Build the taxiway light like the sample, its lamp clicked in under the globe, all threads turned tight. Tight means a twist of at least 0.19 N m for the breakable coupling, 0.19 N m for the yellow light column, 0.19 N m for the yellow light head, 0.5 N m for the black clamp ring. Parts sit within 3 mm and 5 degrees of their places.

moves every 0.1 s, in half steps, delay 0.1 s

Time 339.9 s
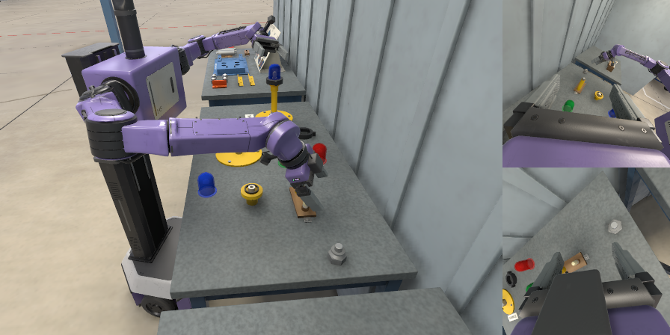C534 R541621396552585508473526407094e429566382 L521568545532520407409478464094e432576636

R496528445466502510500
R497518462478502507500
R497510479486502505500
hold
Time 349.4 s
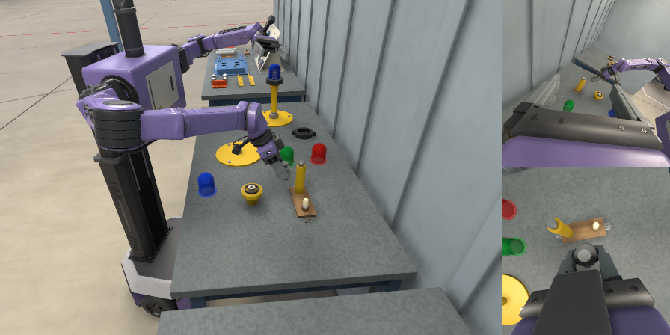C534 R520630439547588503508499400043e432562384 L521568545531520407409478464094e432575636

R425498623502472501500e519490515
R426500623502472501500e527492522
R428504624504472501500e534492528
R432504625504472499500e544494538
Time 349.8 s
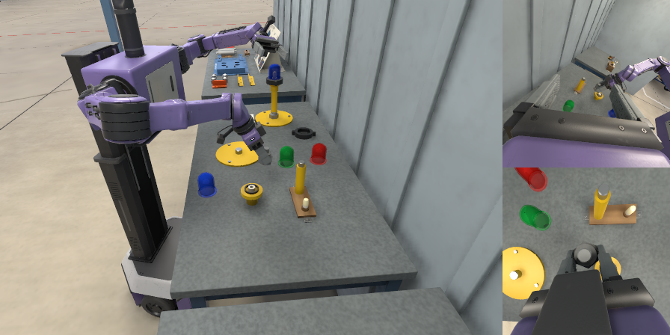C534 R507630460545588511524499403043e435560386 L521568545532520407409478464094e432575636

R434508625502472499500e550496544
R438512626503472497500
R442516627503472497500
R444520628503472497500
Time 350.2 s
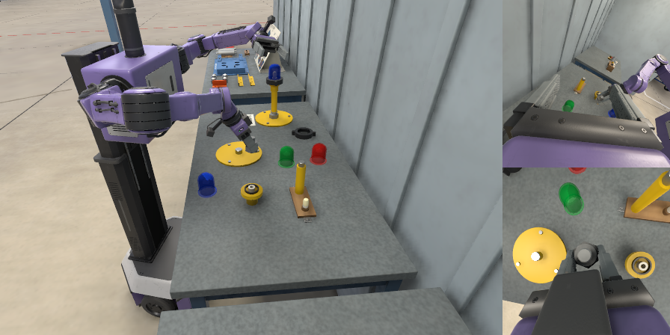C534 R496632482544588520540500408043e443559394 L521568545532520407409478464094e432575636

R446524628503472495500e563512583
R450530628503474495500e562524588
R455540627503474495500e559538592
R463550618503474495500
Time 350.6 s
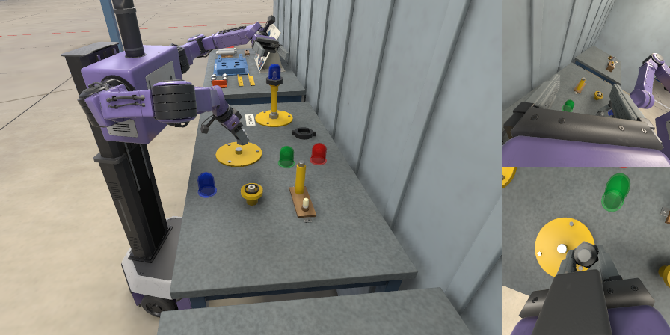C534 R487636504542586528554500416043e455560408 L521568545532520407409478464094e432575636

R471562596503476495500
R480568567503480495500
R491556535
R497538512
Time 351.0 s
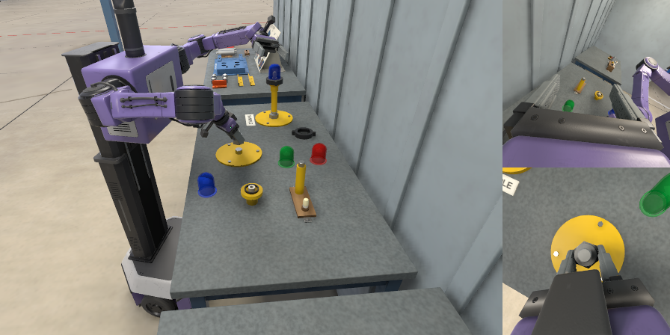C534 R482647521540585535565500424043e463568423 L521568545532520407409478464094e432575636

R502520501
R501508498
hold
hold
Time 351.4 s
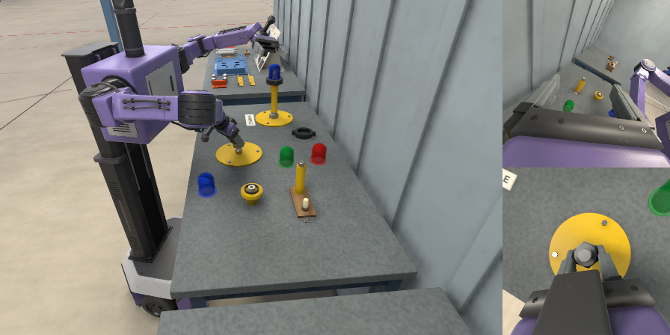C534 R482651521540584535566500425043e463572424 L521568545532520407409478464094e432575636

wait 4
R500502500
R502506501501500498500
R502512501
R502514501
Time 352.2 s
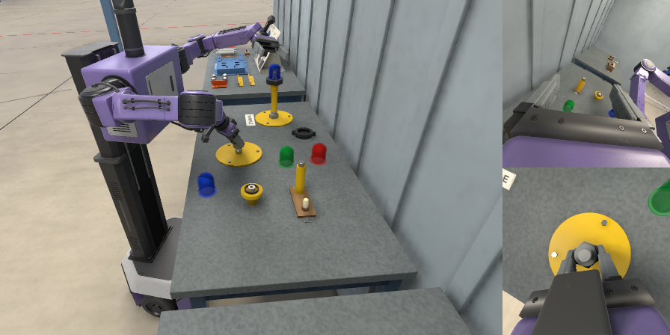C534 R482651521541584535566499425043e463572424 L521568545532520407409478464094e432575636

R502514501 L500500500
R502512501
R502512501e501516498
R500512500
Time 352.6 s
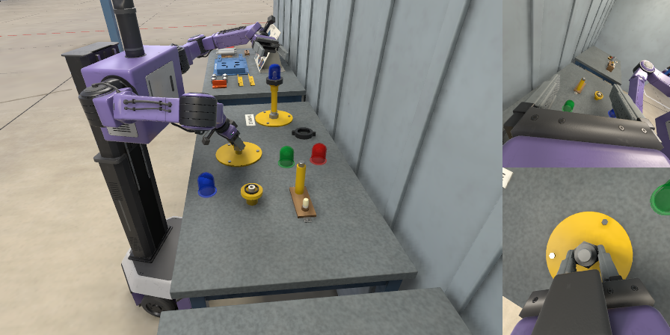C534 R483654521541584535566499425043e464573425 L521568545532520407409478464094e432575636

R500514500
R500514500
R500516500
R500514500
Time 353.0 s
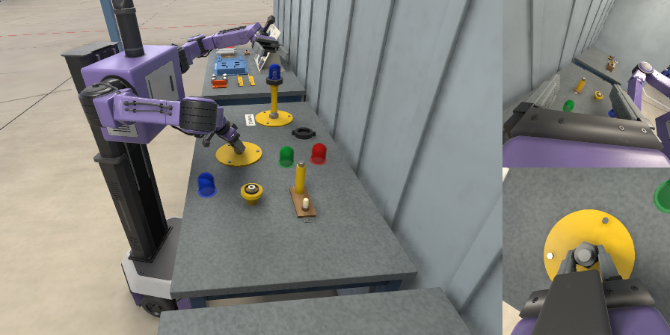C534 R483656521541584535566499425043e464576425 L520568545532520407409478464094e432575636

R500510500
hold
hold
hold
R500500500
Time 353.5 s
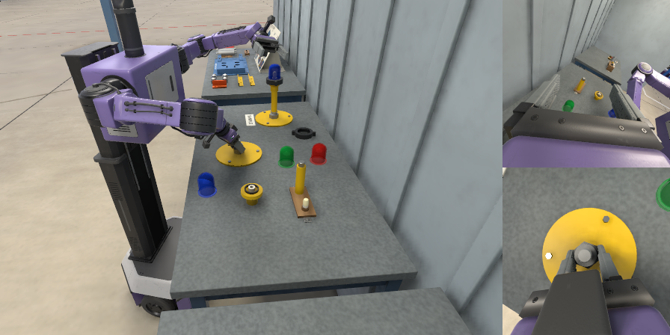C534 R482658521541584536566499425043e464577425 L520568545532520407409478464094e432575636

hold
hold
hold
R500500500500500500519
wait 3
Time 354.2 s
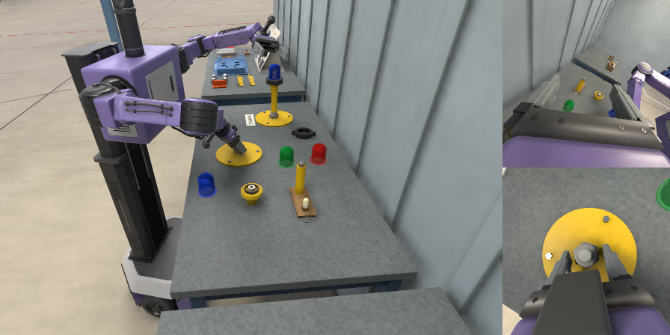C534 R482658521541584536566499425062e464577425 L521568545532520407409478464094e432575636

R500500500498500501500
R501504498489500512500
R501508498479500524500
R501508498473500532500
R498506499470500536500
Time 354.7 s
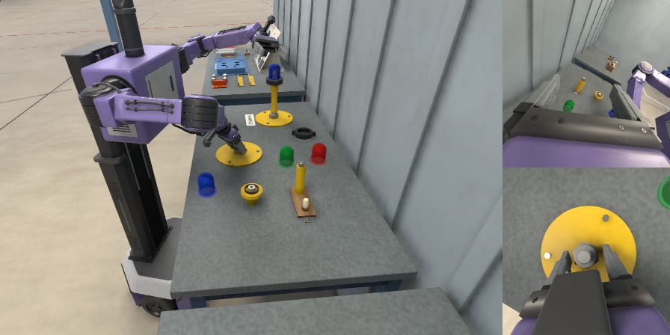C534 R483658521536588531566499425062e464575428 L521568544532520407409478464094e432575636

R498504499468500535500e507484553
R496502499468500537500
R496502499468500537500
R496502499471492534500
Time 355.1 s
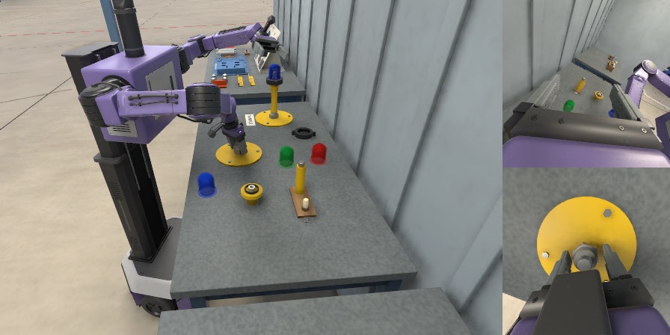C534 R483659521517598514566499425062e466571437 L521568545532520407409478464094e432575636

R496502501477456523500e502524533
R496500501487414511500
R498500499495384503500e500538492 Le500498500
R501500498500372500500
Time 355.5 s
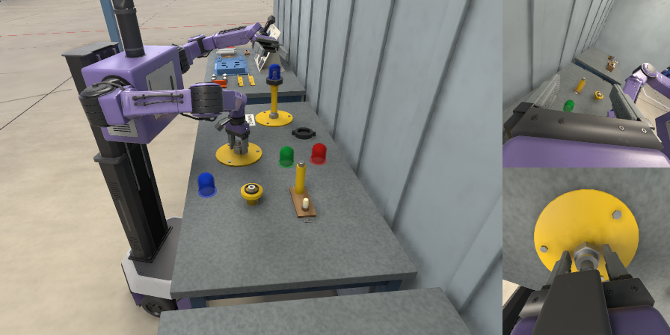C534 R482660521500600500581500441062e466574444 L521568545532520407409478464094e432575636

R501500498500370500500e498538483
R500500500500370500500
R500500500501370498500e497538489
R500500500500370500500
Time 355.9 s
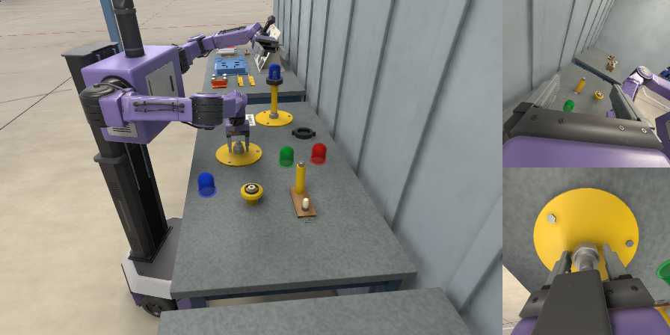C534 R482660521500600500599500515062e466580442 L521568545532520407409478464094e432575636

R499500498500370500500e496536493
R498500499500370500500
R500500500500370500500e494534490
R500500500501370498500
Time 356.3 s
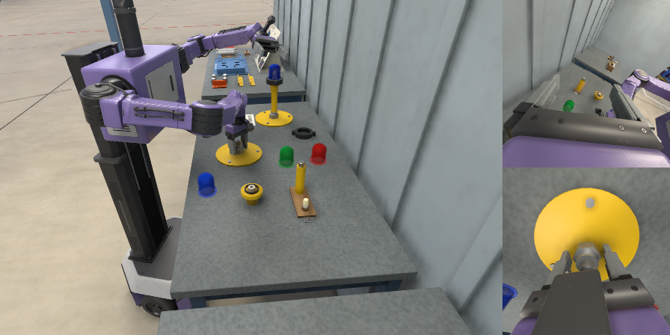C534 R482660521500600500560500580062e465586441 L521568545532520407409478464094e432575636

R500500500500370500500e493532494
R500500500500370500500
R500500500500370500500e493530496
R500502500500378500500
